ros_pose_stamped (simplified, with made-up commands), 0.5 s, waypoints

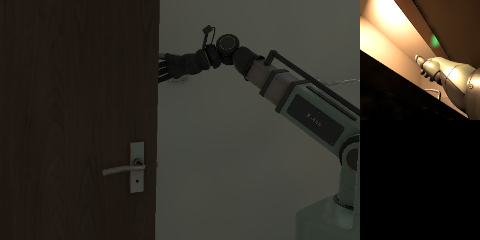R 625 233 1263, 3 94 -34, 98 -10 -19, 0, tips 65 96 80, 23 80 105, 5 84 111, -13 78 106. Camera -457 1206 1430, 69 -69 -20, -70 -71 3
pose: {position: {x: 0.6246, y: 0.2332, z: 1.2634}, orientation: {x: -0.643, y: -0.505, z: -0.371, w: 0.441}}
gripper: {position: 0.0000}
thumb: {thumb_x: 0.0645, thumb_y: 0.0957, thumb_z: 0.0799}
index: {index_x: 0.0231, index_y: 0.0804, index_z: 0.1051}
middle: {middle_x: 0.0048, middle_y: 0.0844, middle_z: 0.1110}
ring: {ring_x: -0.0135, ring_y: 0.0780, ring_z: 0.1058}

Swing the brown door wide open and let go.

pose: {position: {x: 0.6321, y: 0.2698, z: 1.2754}, orientation: {x: -0.556, y: -0.513, z: -0.365, w: 0.542}}
thumb: {thumb_x: 0.0645, thumb_y: 0.0957, thumb_z: 0.0798}
index: {index_x: 0.0228, index_y: 0.0802, index_z: 0.1049}
middle: {middle_x: 0.0048, middle_y: 0.0842, middle_z: 0.1111}
ring: {ring_x: -0.0135, ring_y: 0.0781, ring_z: 0.1058}
